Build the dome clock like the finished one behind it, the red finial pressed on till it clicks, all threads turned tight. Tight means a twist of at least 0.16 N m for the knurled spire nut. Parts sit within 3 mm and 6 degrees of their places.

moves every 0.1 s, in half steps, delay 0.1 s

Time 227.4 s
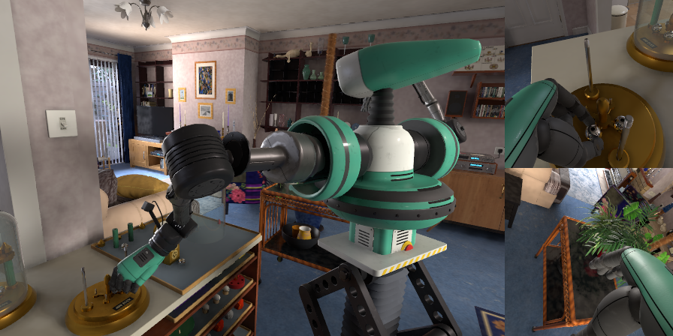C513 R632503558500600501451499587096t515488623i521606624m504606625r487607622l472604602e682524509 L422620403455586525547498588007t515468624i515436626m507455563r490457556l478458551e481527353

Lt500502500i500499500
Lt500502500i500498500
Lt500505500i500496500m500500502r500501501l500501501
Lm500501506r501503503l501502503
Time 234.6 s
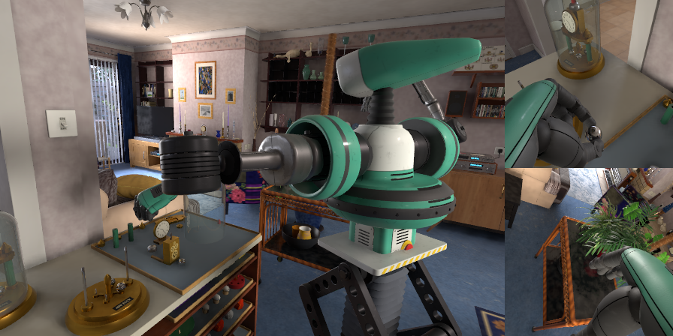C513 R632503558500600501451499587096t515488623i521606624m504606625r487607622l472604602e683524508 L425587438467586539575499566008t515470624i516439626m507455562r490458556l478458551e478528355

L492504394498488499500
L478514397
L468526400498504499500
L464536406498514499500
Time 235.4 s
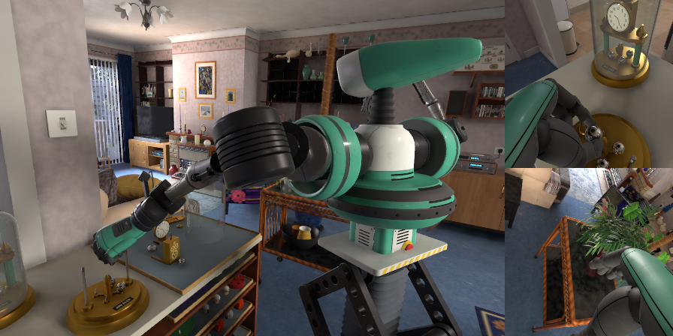C513 R632503558500600501451499587096t515488623i521606624m504606625r487607622l472604602e683524508 L418598398470587540579500561008t515470624i516439626m507455562r490458556l478458551e503519338

L492534486497510501500
L497530492500506500500
L500526496500504500500
L499518497
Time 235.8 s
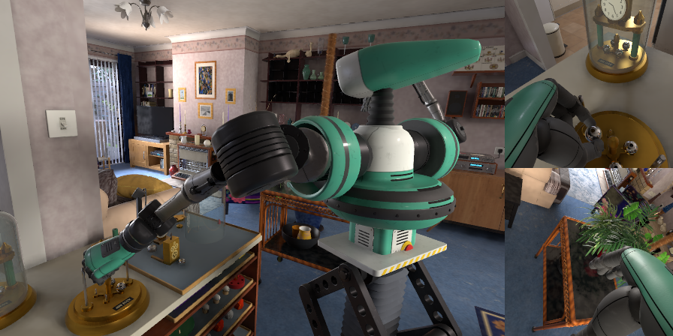C513 R632503558500600501451499587096t515488623i521606624m504606625r487607622l472604602e682524509 L416606394473587542584500554008t515470624i516439626m507455562r490458556l478458551e503520337

L499508497
hold
hold
L504512501499500502500
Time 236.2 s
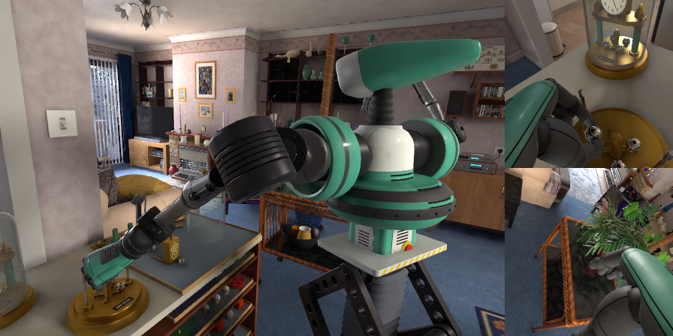C513 R632503558500600501451499587096t515488623i521606624m504606625r487607622l472604602e682524509 L416608394473587542585500553008t515470624i516439626m507455562r490458556l478458551e502522337

L504526501500500504500
L502530501
L500528500
L500522500
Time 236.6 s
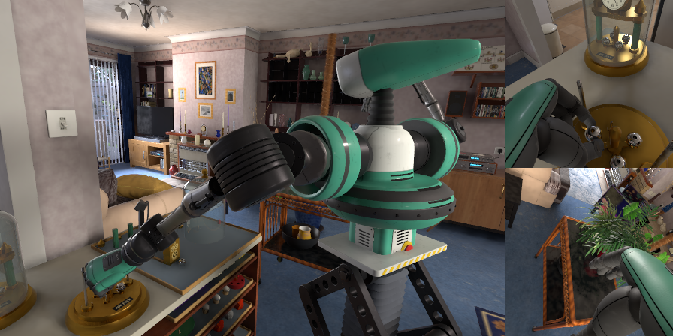C513 R632503558500600501451499587096t515488623i521606624m504606625r487607622l472604602e682524509 L416613394472586542585502553008t515470624i516439626m507455562r490458556l478458551e501525337

L502514501
L500510500
L501510498
hold
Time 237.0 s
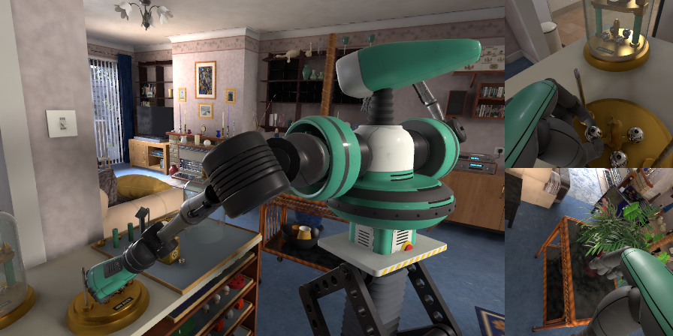C513 R632503558500600501451499587096t515488623i521606624m504606625r487607622l472604602e682524509 L416617394472586542585502553008t515470624i516439626m507455562r490458556l478458551e500527338

hold
hold
L497506501t502488497r500499499
L497512501t502491498i501509498r500499500
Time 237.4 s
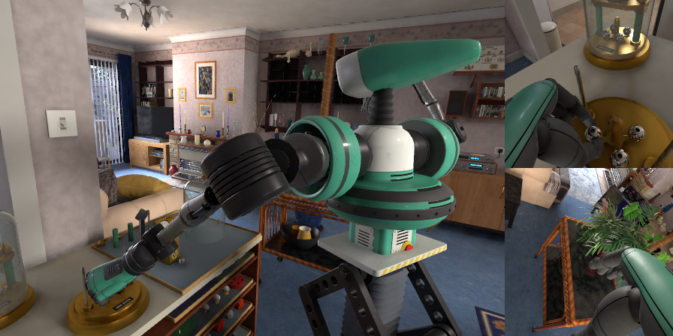C513 R632503558500600501451499587096t515488623i521606624m504606625r487607622l472604602e682524509 L416617394472586542585502553008t515470624i516439626m507455562r490458556l478458551e500528338

L499510502t500497499i500503499
L500506500t500501500i500499500r500501500
Lt500502500
Lt500502500i500499500
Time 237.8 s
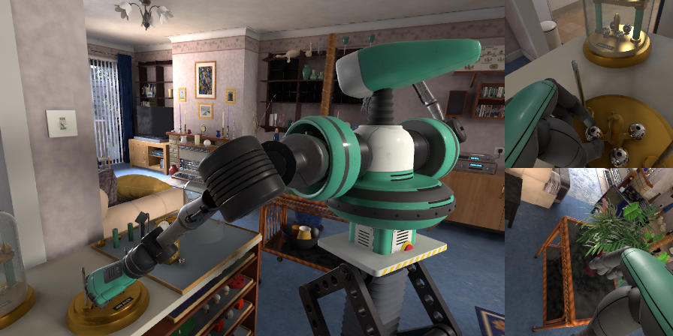C513 R632503558500600501451499587096t515488623i521606624m504606625r487607622l472604602e682524509 L416620394472586542585502553009t515471624i516438626m507455562r490457556l478458551e499529338

Lt500502500i500498500
Lt500505500i500493500m500500502r500500502l500501501
Lt500503500i500494499r500500504l501503503
Lm500502507r500501507l500501504
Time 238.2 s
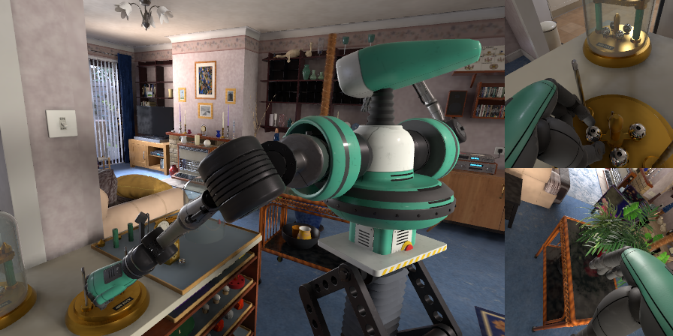C513 R632503558500600501451499587096t515488623i521606624m504606625r487607622l472604602e682524509 L416620394472586542585502553014t515474624i516434626m507455563r490458556l478458551e499529339

Li499500500m500502508l500501503
L500486500i499500500m500501507r500500503l501501505
L500470500m500500502r500500502l501501504
L500450500m500500502r500500502l501500504
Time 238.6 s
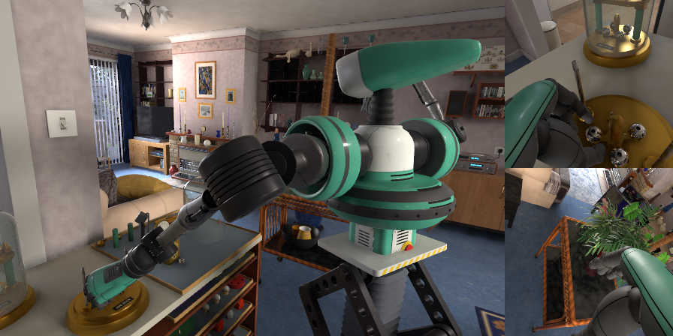C513 R632503558500600501451499587096t515488623i521606624m504606625r487607622l472604602e682524509 L416619394472586542585502553017t515476624i515431626m507457571r490459563l478461556e499528338

L500428500t500501500i500499500r500500502
L500410500
L502398501500502500500m499499501r500501501
L507420505497512497500i500499500
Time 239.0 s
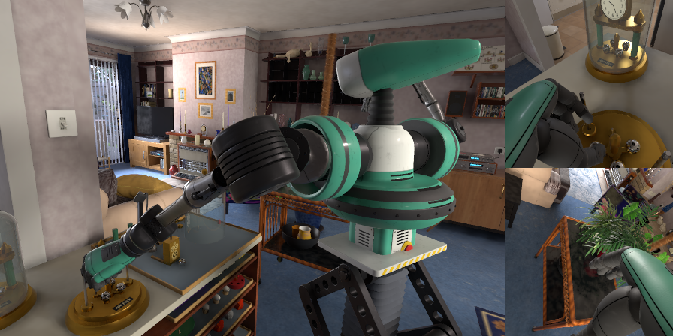C513 R632503558500600501451499587096t515488623i521606624m504606625r487607622l472604602e682524509 L416604394471586542585502553017t515476624i515431625m507458573r490459565l479461560e504520337

L513456511493526495500m500499501
L516484515491534496500
L520500514491536496500
L524508516489536496500
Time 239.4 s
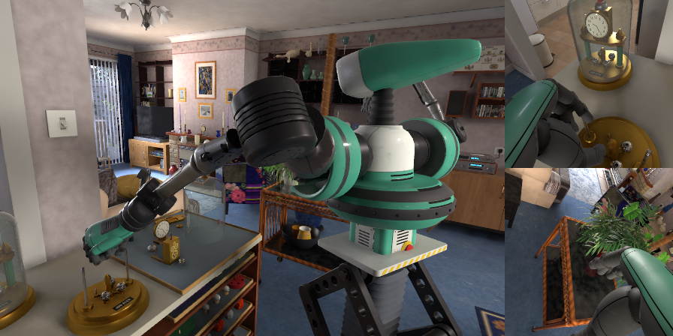C513 R632503558500600501451499587096t515488623i521606624m504606625r487607622l472604602e682524509 L419592396480589542592502539019t515476624i515429625m506457574r490460566l479461560e508509338

L524510516488536497500
L524512516490536498500
L524512516490536498500
L521512517487536499500
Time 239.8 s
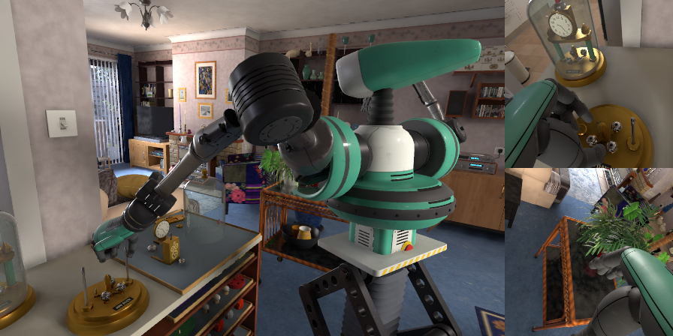C513 R632503558500600501451499587096t515488623i521606624m504606625r487607622l472604602e682524509 L425595399493592538599502512019t515476624i515429625m507456574r490460566l479461560e507502342

L521514517487536499500
L521516517489536500500
L521514519489536502500
L522514520488536504500
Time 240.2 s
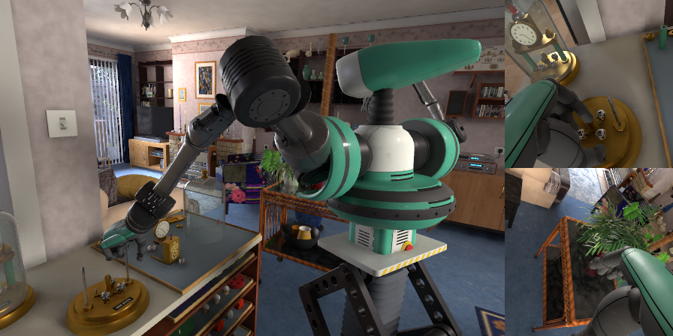C513 R632503558500600501451499587096t515488623i521606624m504606625r487607622l472604602e682524509 L430598403503595530599502485019t515476624i515429625m507456574r490460566l479461560e503496347

L522514520490536505500
L522514521490536505500
L520514521490536505500
L519514522490536505500
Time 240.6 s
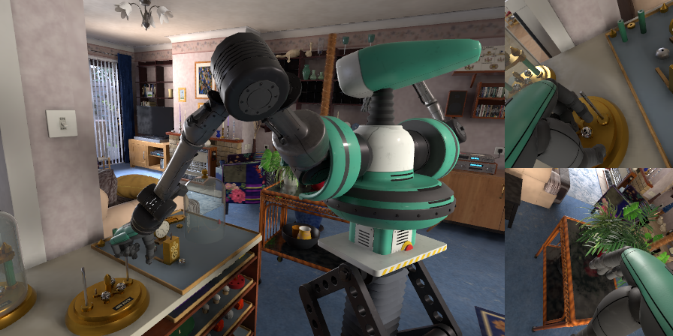C513 R632503558500600501451499587096t515488623i521606624m504606625r487607622l472604602e682524509 L435601407506598520591503458019t515476624i515429625m507456574r490460566l479461560e499494351

L518514524490536505500
L520514525491536507500
L520514525493536508500
L518514524493536508500
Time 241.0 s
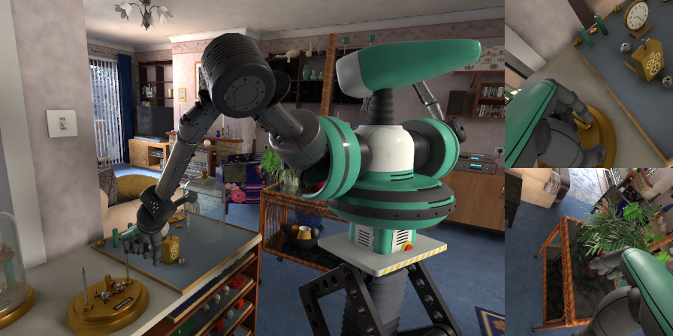C513 R632503558500600501451499587096t515488623i521606624m504606625r487607622l472604602e682524509 L439604412506599510576502435019t515476624i515429625m507456574r490460566l479461560e495494354

L517514524492534510500
L517512528492534510500
L517512528494536510500
L515512527494536510500
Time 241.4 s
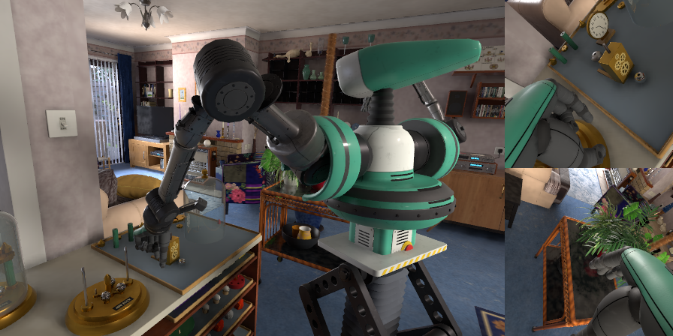C513 R632503558500600501451499587096t515488623i521606624m504606625r487607622l472604602e682524509 L443607417501600503556502417019t515476624i515429625m507456574r490460566l479461560e491495356

L512512528494536510500
L512512528496536509500
L512510528498536510500
L511510528497536512500
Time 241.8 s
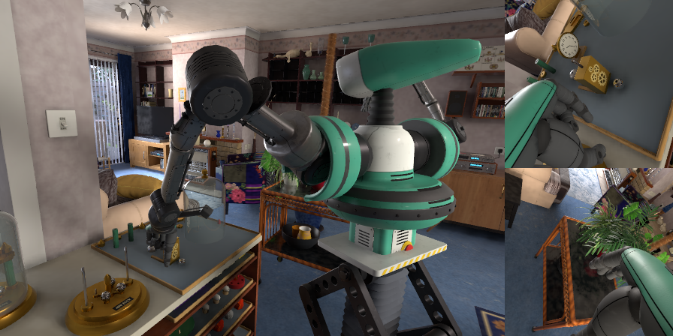C513 R632503558500600501451499587096t515488623i521606624m504606625r487607622l472604602e682524509 L445610423493600500531502405019t515476624i515429625m507456574r490460566l479461560e487498359

L510510530497536512500
L508510529499534513500
L507510531499536513500
L507508531500536511500
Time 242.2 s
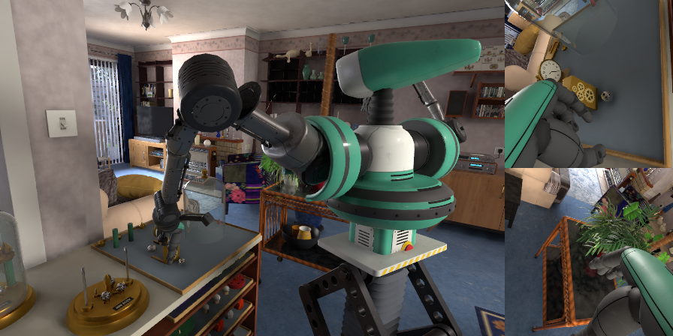C513 R632503558500600501451499587096t515488623i521606624m504606625r487607622l472604602e682524509 L447613429484599501504502400019t515476624i515429625m507456574r490460566l479461560e483501361

L506508528502536511500
L504510529502536511500
L504510529502536511500
L504510529504534512500
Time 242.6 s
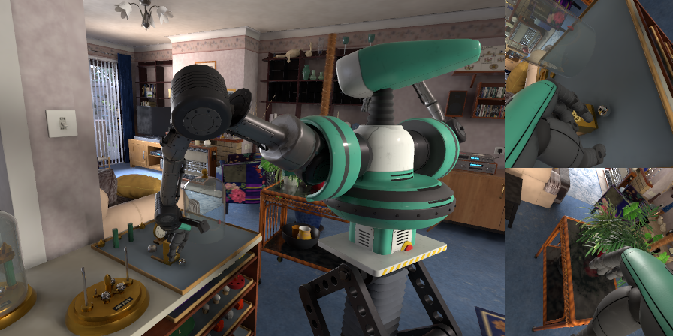C513 R632503558500600501451499587096t515488623i521606624m504606625r487607622l472604602e682524509 L448615436476597507476501403019t515476624i515429625m507456574r490460566l479461560e479504363

L504510529505534510500
L502510529505536510500
L502512527506536511500
L501514524507534509500
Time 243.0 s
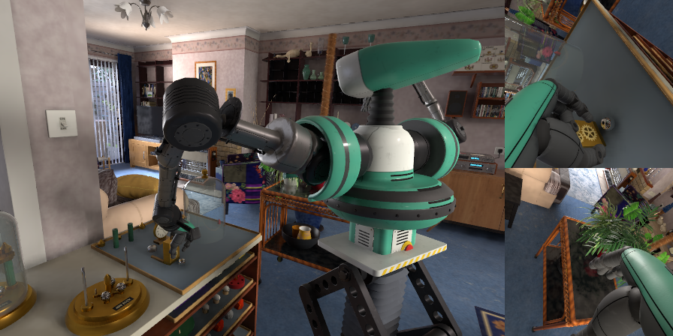C513 R632503558500600501451499587096t515488623i521606624m504606625r487607622l472604602e682524509 L448617443471594517451501413019t515476624i515429625m507456574r490460566l479461560e475510365

L500516522506532507500
L500516515504526506500
L501512509504518506500
L500506504
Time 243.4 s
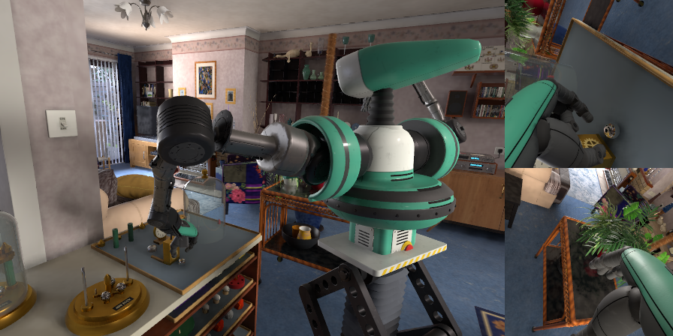C513 R632503558500600501451499587096t515488623i521606624m504606625r487607622l472604602e682524509 L448620448471591528432501427019t515476624i515429625m507456574r490460566l479461560e472517367

L502502501502502501500
hold
hold
L501512498498500499500
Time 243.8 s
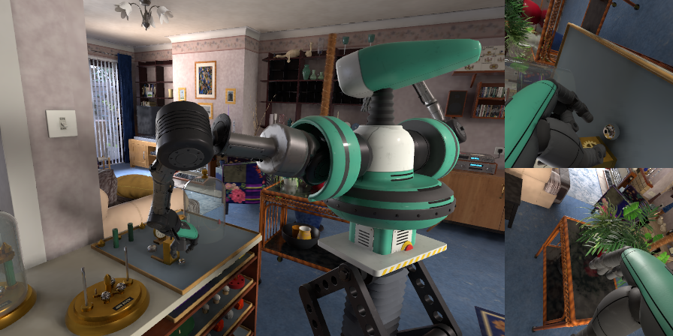C513 R632503558500600501451499587096t515488623i521606624m504606625r487607622l472604602e682524509 L449621448471590531429501430019t515476624i515429625m507456574r490460566l479461560e472518367

L503524499498502499500
L503528499
L502526501t500497500i500503500
L500520500t500495500i500505500
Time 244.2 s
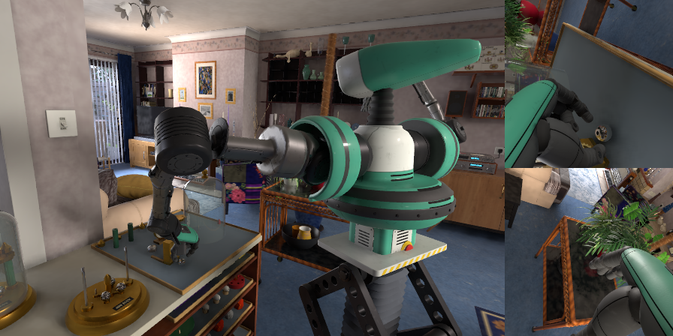C513 R632503558500600501451499587096t515488623i521606624m504606625r487607622l472604602e682524509 L449625448471591531428501430019t515476624i515429625m507456574r490460566l479461560e471521367

L501514498
Lt500496500i500505500
L500502500t500496500i500505500
Lt500496500i500505500
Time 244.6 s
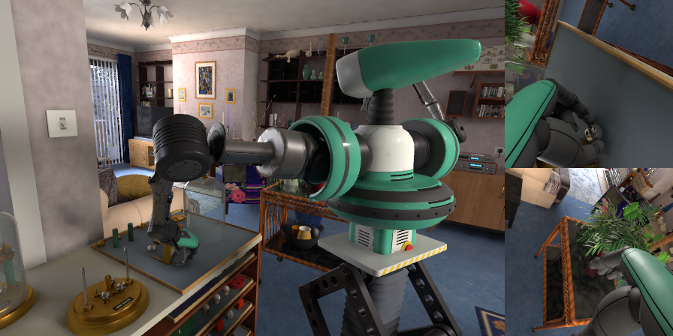C513 R632503558500600501451499587096t515488623i521606624m504606625r487607622l472604602e682524509 L449628448471591531428501430011t515471624i515435625m507456574r490460566l479461560e471524368

Lt500500499i500501500
Lt501496498i501505498m500500499r500500499l500500499
Lt501491497i502509497m500500497r500500497l500500497
L500498500t501488497i502511496
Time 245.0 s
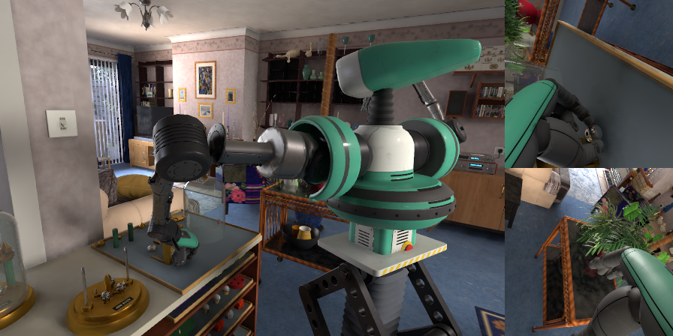C513 R632503558500600501451499587096t515488623i521606624m504606625r487607622l472604602e682524509 L449628448471591531428501430009t515471624i515437625m507456574r490460566l479461560e471524368

L500490500i501510497m500500497r500500497l501500497
L500480500m500500497r500500497
L500466500m500500497r500500497l501499498e508480490
L500452500m500500497r500500497l500500498
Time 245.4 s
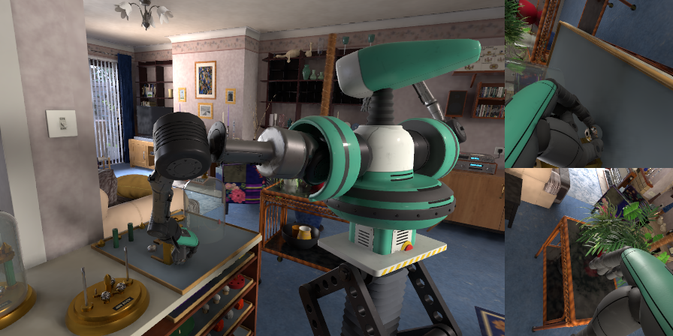C513 R632503558500600501451499587096t515488623i521606624m504606625r487607622l472604602e682524509 L449627448471591531428501430007t515469624i515438625m507456570r490460562l479461556e471522368

L500440500
L500438500m500500497r500499497l500500498
L500444500
L500458500m500500497l500499498
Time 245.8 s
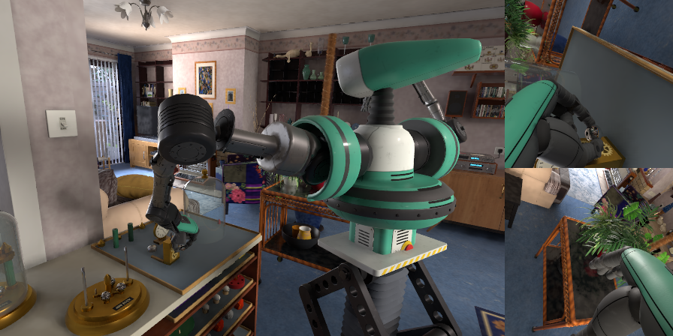C513 R632503558500600501451499587096t515488623i521606624m504606625r487607622l472604602e682524508 L449615448471591530428501430008t515469624i515438625m507456567r490460559l479460554e474514365

L500476500
Lm500499498r500499499l500499499
L500500500501500498500
hold
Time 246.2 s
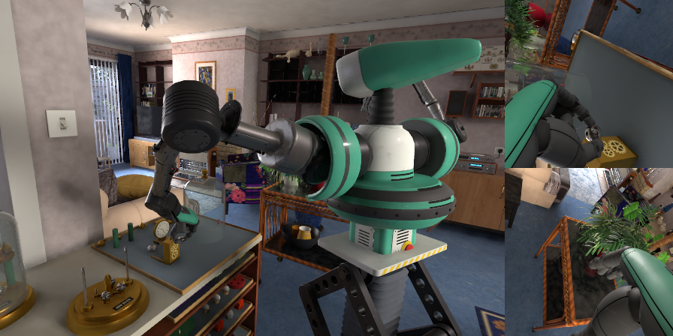C513 R632503558500600501451499587096t515488623i521606624m504606625r487607622l472604602e682524508 L449609448471591530428501430008t515469624i515438625m507456564r490459557l478459552e476510365

Lr499499499l500499499
L500496500500498500500
L496482499500492500500
L487464495500486500500
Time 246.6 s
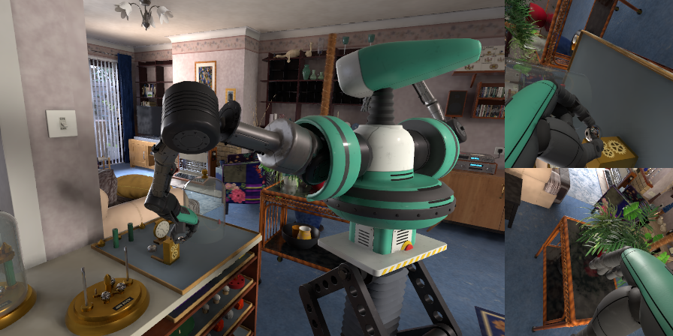C513 R632503558500600501451499587096t515488623i521606624m504606625r487607622l472604602e682524508 L449609448472591531429501430008t515469624i515438625m507455563r490458556l478458551e476510365

L470454488500478500500
L452454481502472501500
L435464475502468501500
L424474468500466500500
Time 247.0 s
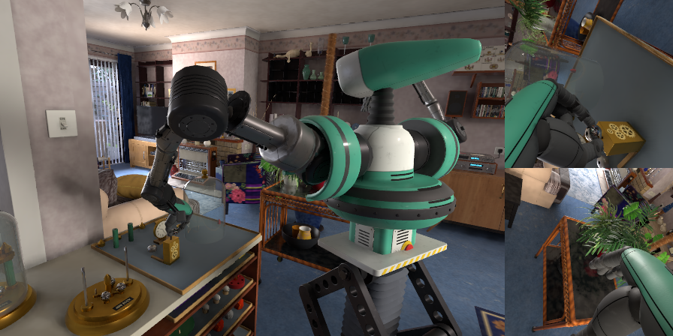C513 R632503558500600501451499587096t515488623i521606624m504606625r487607622l472604602e682524508 L443600446467591526440501420008t515469624i515438625m507455563r490458556l478458551e480504363

L423484461499466502500
L426490454501466503500
L433494446501464503500
L440496440499464502500
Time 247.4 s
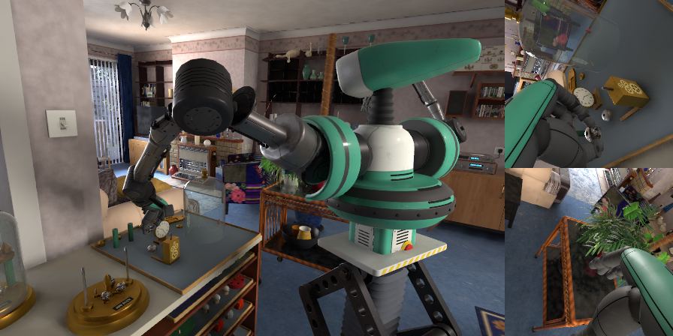C513 R632503558500600501451499587096t515488623i521606624m504606625r487607622l472604602e682524508 L426596437461591517463502407008t515469624i515438625m507455563r490458556l478458551e482502362

L447498432499466502500
L456498427502466501500
L464502422502466501500
L471510420499466502500
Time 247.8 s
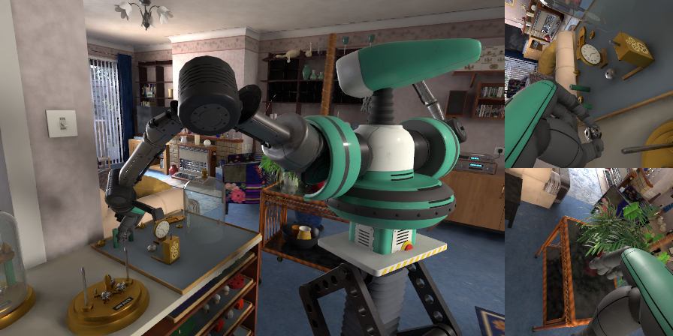C513 R632503558500600501451499587096t515488623i521606624m504606625r487607622l472604602e683524508 L414596422458590507489502401008t515469624i515438625m507455563r490458556l478458551e484501359

L477520422499466502500
L482530426499466502500
L487542446499470502500
L493546467499476502500
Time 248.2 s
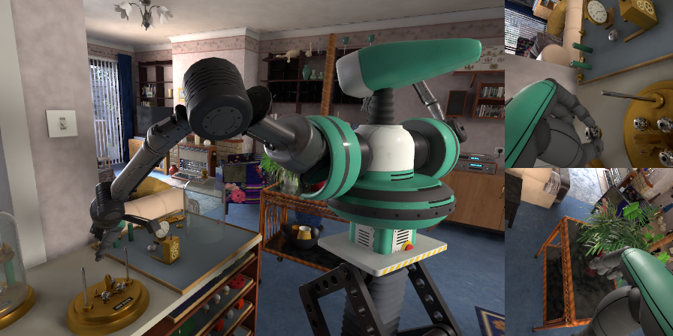C513 R632503558500600501451499587096t515488623i521606624m504606625r487607622l472604602e683524508 L409600404456590496514503401008t515469624i515438625m507455563r490458556l478458551e488503354

L498536484500484500500
L500522496500490500500
L498510499
hold
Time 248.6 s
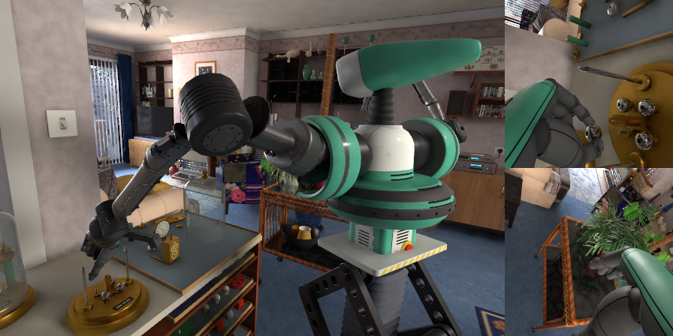C513 R632503558500600501451499587096t515488623i521606624m504606625r487607622l472604602e682524508 L408608400457590490528503404008t515469624i515438625m507455563r490458556l478458551e488509351

hold
hold
L502512501499500502500
L504524501
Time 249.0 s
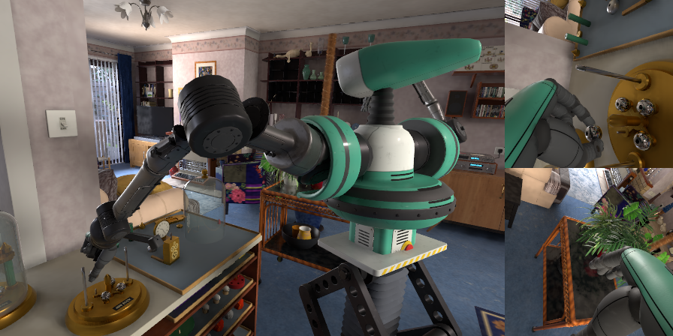C513 R632503558500600501451499587096t515488623i521606624m504606625r487607622l472604602e682524508 L407609400457590490528503404008t515469624i515438625m507455563r490458556l478458551e487509351

L502530501501500503500
L500528500
L500522500
L500514500
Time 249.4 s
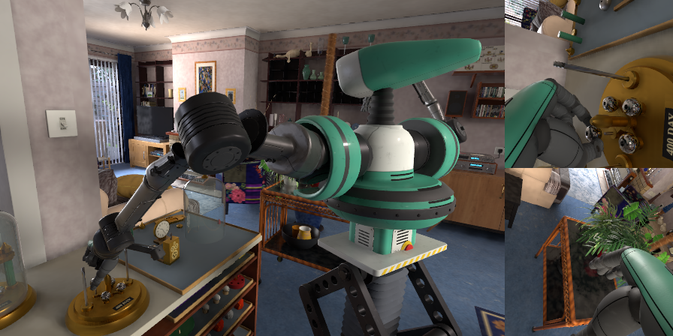C513 R632503558500600501451499587096t515488623i521606624m504606625r487607622l472604602e682524508 L408615400456589490528504404008t515469624i515438625m507455563r490458556l478458551e487515349

L500510500
L500510500
hold
hold
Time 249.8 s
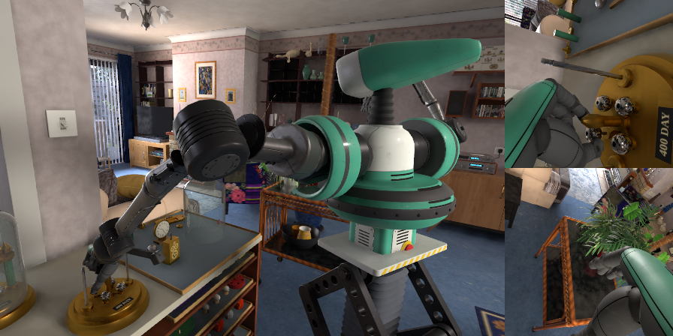C513 R632503558500600501451499587096t515488623i521606624m504606625r487607622l472604602e682524508 L408618400456589490528503404008t515469624i515438625m507455563r490458556l478458551e486518349

hold
L501506498
L503512499t501492498i501507498r500499500
L500510500t500497499i500502499
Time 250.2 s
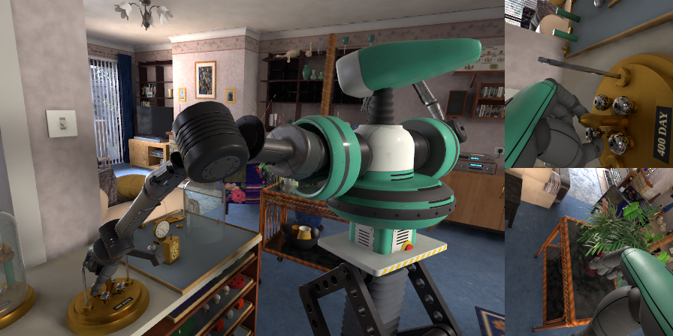C513 R632503558500600501451499587096t515488623i521606624m504606625r487607622l472604602e682524508 L408619400456589490528503404008t515469624i515438625m507455563r490458556l478458551e486518349

L500506500t500501500i500499500r500501500
Lt500502500i500499500r500501500
Lt500502500i500499500
L500498500t500502500i500498500
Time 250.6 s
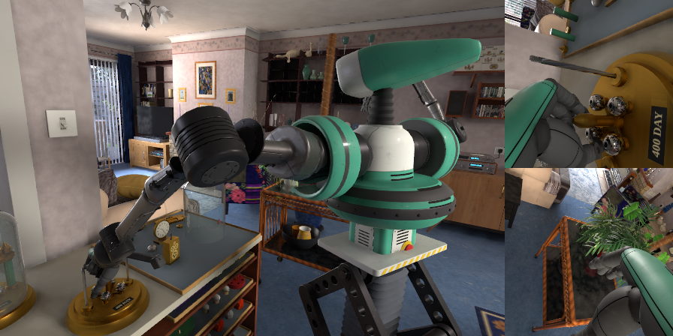C513 R632503558500600501451499587096t515488623i521606624m504606625r487607622l472604602e682524508 L408620400456589490528503404011t515471624i515436625m507455563r490458556l478458551e486520349

Lt500502500i500497500
L500496500t500502500i500497500m500500502r500500503l500501501
L500482500t500502500m500502507r500501504l501502505
L500466500i500498500m500502508r500501507l501501504
L501444498m499501507l500500504
